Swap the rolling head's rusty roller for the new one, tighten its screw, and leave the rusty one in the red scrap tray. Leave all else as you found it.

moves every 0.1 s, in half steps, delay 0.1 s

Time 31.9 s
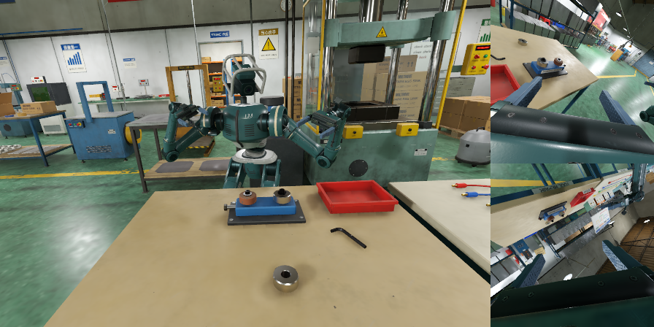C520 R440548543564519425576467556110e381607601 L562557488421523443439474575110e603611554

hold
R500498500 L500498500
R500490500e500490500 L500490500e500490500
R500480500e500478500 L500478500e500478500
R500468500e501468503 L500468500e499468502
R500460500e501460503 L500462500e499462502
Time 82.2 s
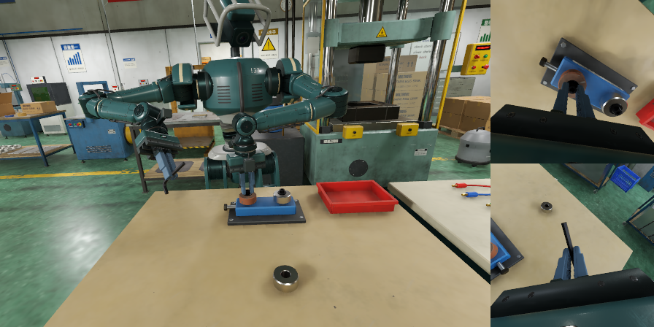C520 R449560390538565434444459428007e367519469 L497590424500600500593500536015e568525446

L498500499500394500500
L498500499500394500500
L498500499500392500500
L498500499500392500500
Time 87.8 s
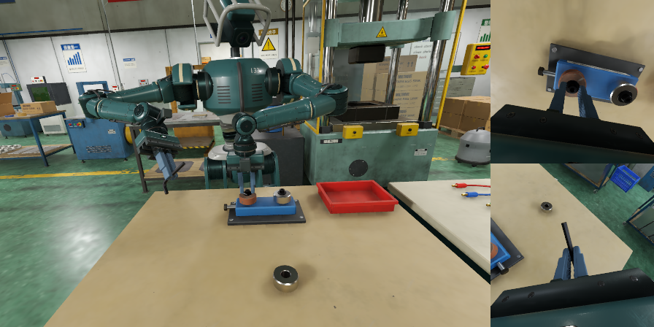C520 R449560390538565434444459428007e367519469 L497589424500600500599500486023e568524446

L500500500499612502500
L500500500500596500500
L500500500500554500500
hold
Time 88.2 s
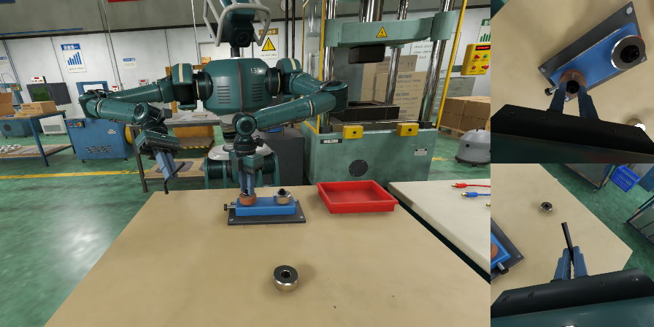C520 R449560390538565434444459428007e367519469 L497589424500600500564500423023e568521445

hold
L502500501500500500477
hold
L500500500
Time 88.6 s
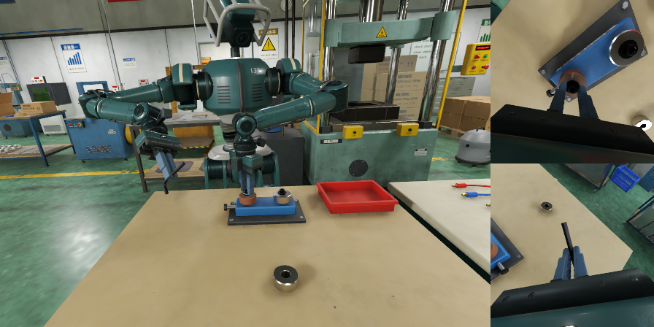C520 R449560390538565434444459428007e367519469 L497589424500600500562500421018e568521445

hold
L500500500500496500500
L500500500500464500500
L500500500500422500500
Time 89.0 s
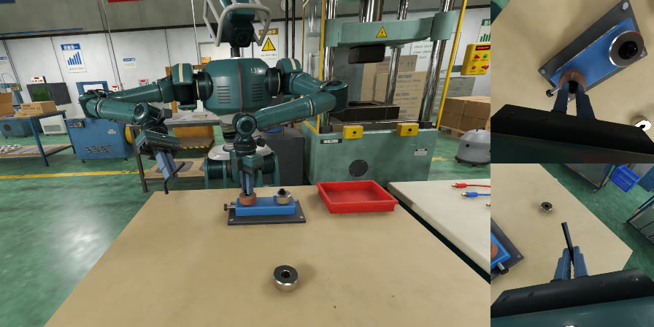C520 R449560390538565434444459428007e367519469 L497589424500600500565500424015e568521445

L500500500500398500500
L498500499500394500500
L498500499500392500500
L498500499500392500500
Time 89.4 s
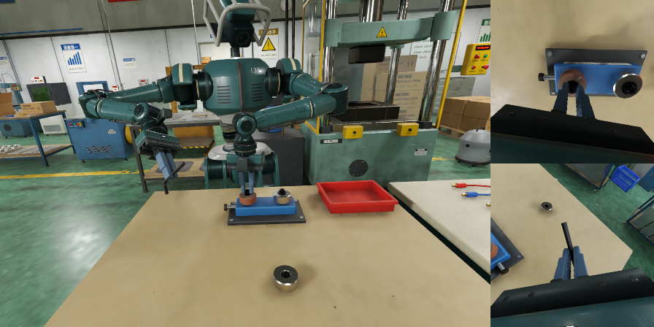C520 R449560390538565434444459428007e367519469 L497589424500600500599500487015e568523446

L500500500500392500500
L500500500500392500500e500520504
L500500500502392501500
L498500499502392501500
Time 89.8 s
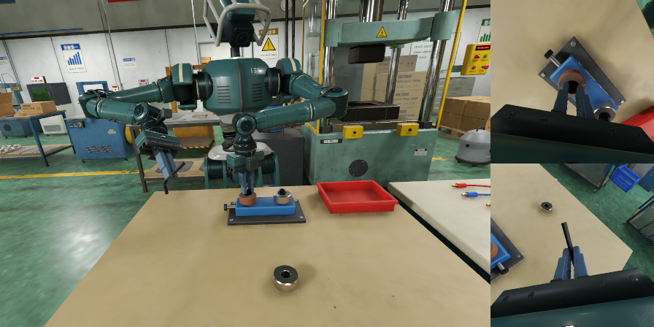C520 R449560390538565434444459428007e367519469 L497589424500600500579500561015e569526446

L498500499500392500500
L498500499500394500500
L500500500500394500500
L500500500500392500500
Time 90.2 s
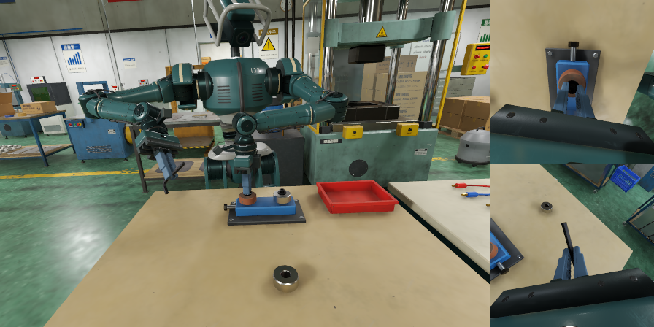C520 R449560390538565434444459428007e367519469 L497589424499600500512500599015e569529447

L500500500500392500500
L498500499500392500500
L498500499500392500500
L498500499502392501500
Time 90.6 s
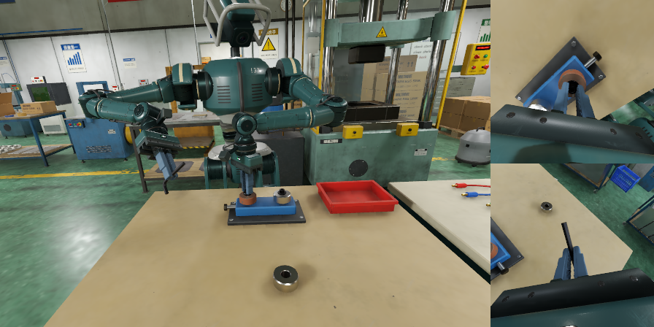C520 R449560390538565434444459428007e367519469 L497589424500600500437500578015e568533448

L498500499502392501500
L498500499500392500500
L498500499500394500500
L498500499500394500500
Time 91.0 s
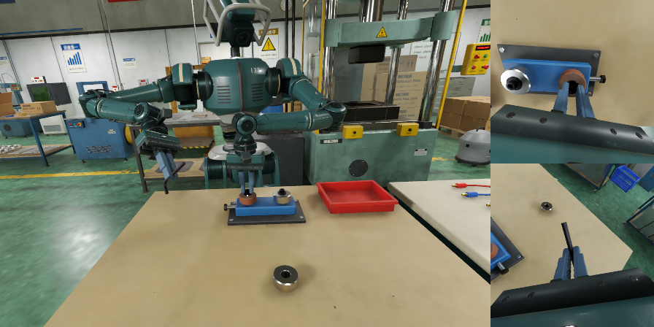C520 R449560390538565434444459428007e367519469 L497589424500600500400500510015e568537450

L498500499500392500500e493528510
L498500499500392500500
L498500499500392500500
L498500499500392500500
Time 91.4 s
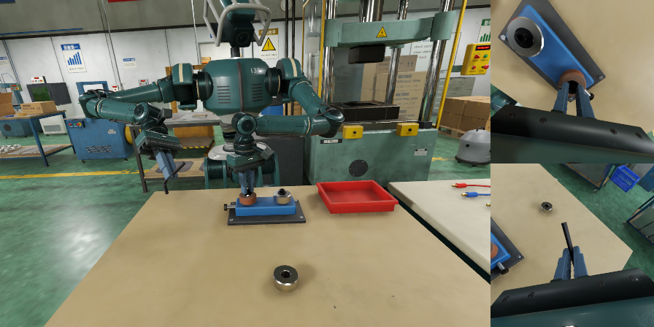C520 R449560390538565434444459428007e367519469 L497589424500600500423500436015e567542451

L498500499500394500500
L498500499500396500500
L498500499500428500500
L498500499499470502500
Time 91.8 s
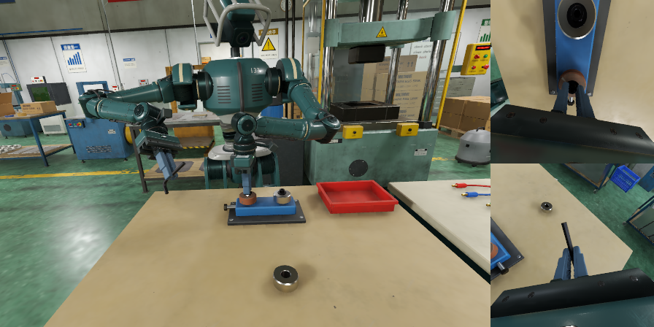C520 R449560390538565434444459428007e367519469 L497589424501600500488500401015e565547454

L498500499499494502500
hold
L498500499500500500510
L498500499500502500508
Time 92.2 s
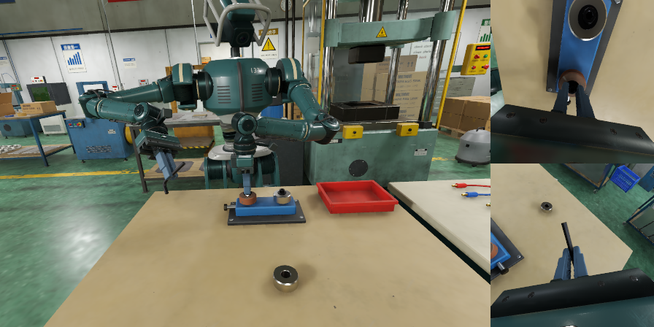C520 R449560390538565434444459428007e367519469 L498589424500600500495500400015e565548454

hold
hold
hold
L500500500500512500500
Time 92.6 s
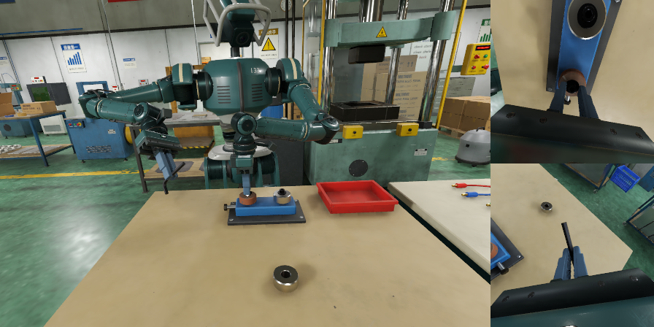C520 R449560390538565434444459428007e367519469 L497589424500600500494500400023e564548454

L500498500500530500500
L500498500500560500500
L500500500500592500500
L500500500500608500500
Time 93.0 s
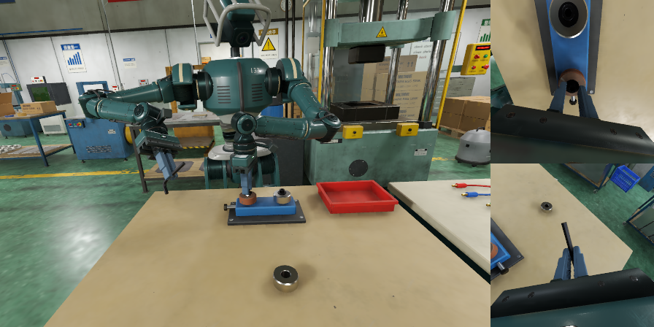C520 R449560390538565434444459428007e367519469 L497589424500600500462500407023e565546453

L500500500500612500500
L500500500500614500500
L500500500500614500500
L500500500500612500500
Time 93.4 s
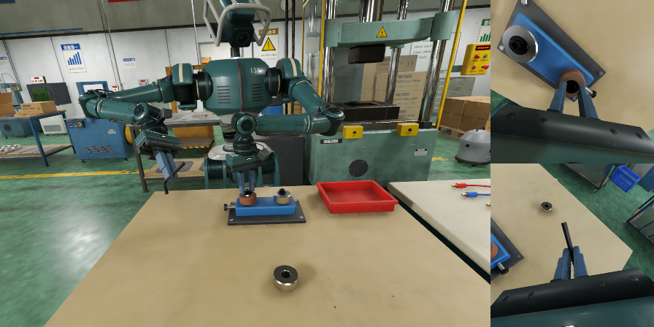C520 R449560390538565434444459428007e367519469 L497589424500600500406500466023e567540451

L500500500500612500500
L500500500499612502500
L500500500499614502500
L500500500500614500500
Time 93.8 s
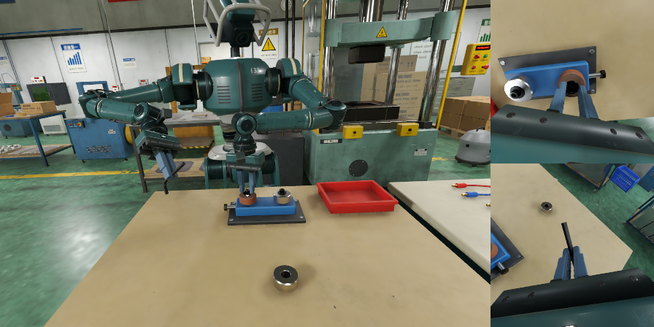C520 R449560390538565434444459428007e367519469 L497589424499600500411500546023e568535449

L500500500500612500500
L500500500500612500500
L502500501500614500500
L500500500500614500500
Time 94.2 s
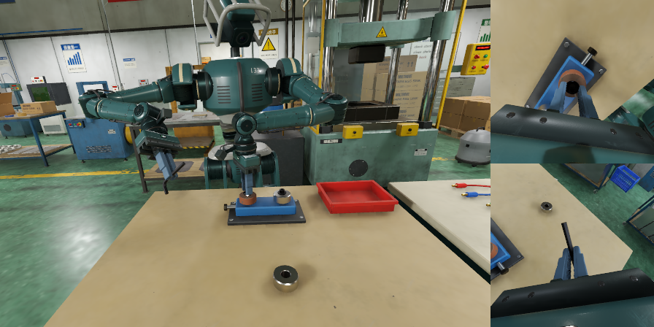C520 R449560390538565434444459428007e367519469 L497589424500600500474500597023e568531448

L500500500500612500500
L500498500500612500500
L499500502500614500500
L500500500499614502500
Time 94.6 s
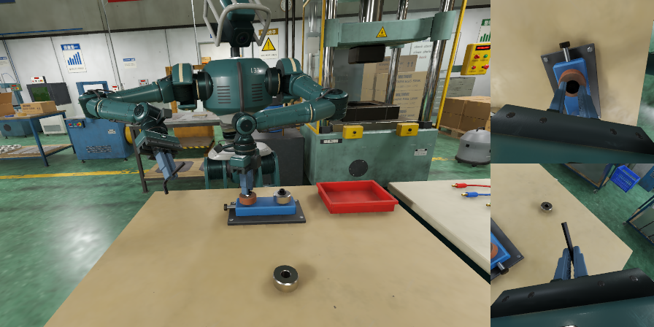C520 R449560390538565434444459428007e367519469 L497589424500600500554500584023e568527447

L500500500500612500500
L502500501500612500500
L500500500500614500500
L500500500500614500500
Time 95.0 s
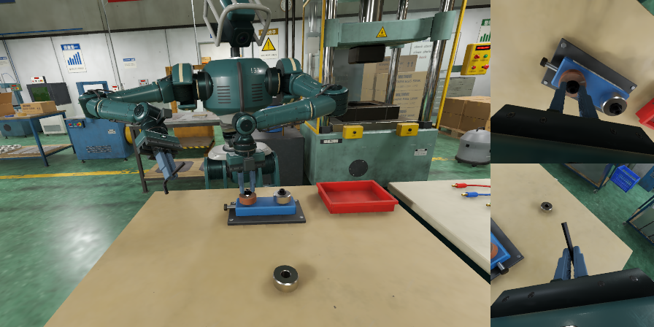C520 R449560390538565434444459428007e367519469 L497589424500600500599500516023e568524446

L500500500500614500500
L500500500500612500500
L500500500500610500500
L500500500500576500500
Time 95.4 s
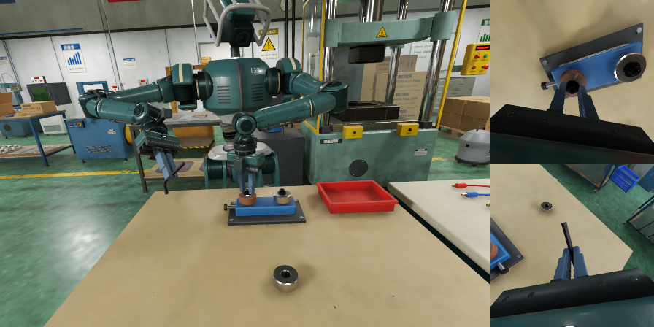C520 R449560390538565434444459428007e367519469 L497589424500600500578500438023e568522446

L500500500500532500500
hold
hold
L500500500500498500477
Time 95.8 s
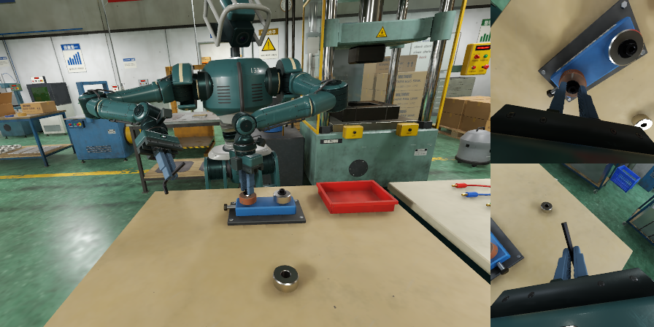C520 R449560390538565434444459428007e367519469 L497589424500600500561500421023e568521445

hold
L500500500500500500500
L500500500
L500500500500498500500
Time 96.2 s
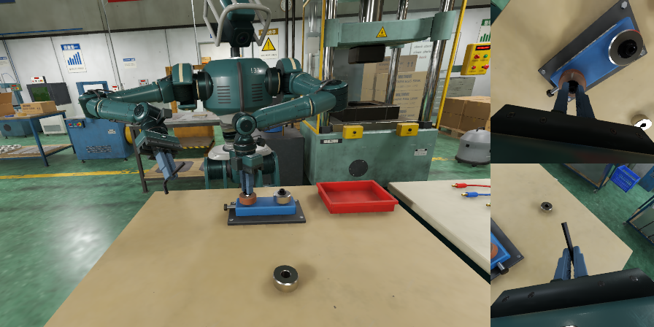C520 R449560390538565434444459428007e367519469 L497589424500600500561500421015e568521445

L500500500500464500500
L500500500500422500500
L500500500500398500500
L500500500500394500500
